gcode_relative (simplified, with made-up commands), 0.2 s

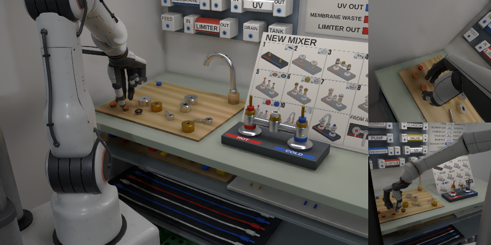R 439 391 56, 2 1 -100, 77 64 2, 38, tips 21 37 176, 34 96 178, 9 96 178, -14 57 94, -30 56 85. Base. Camera -274 -738 587, 59 68 -43, 74 -67 -4

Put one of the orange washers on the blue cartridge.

G4 P0
